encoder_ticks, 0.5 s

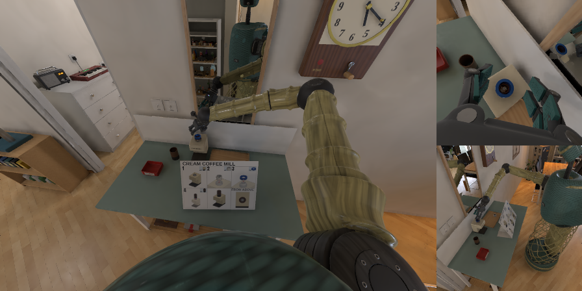R joints 101 42 61 99 61 44 62, 903 -181 1021, 59 12 -80, 20 -98 0, 74. Torso joints 776. Base. Head -21 44. Camera 127 -31 1628, 67 -26 -70, -36 -93 0
3201,2524,2739,3171,2736,2547,2758,74,776,0,0,2048,1805,2551

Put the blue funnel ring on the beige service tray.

3181,2509,2736,3146,2721,2531,2766,68,776,0,0,2048,1807,2551
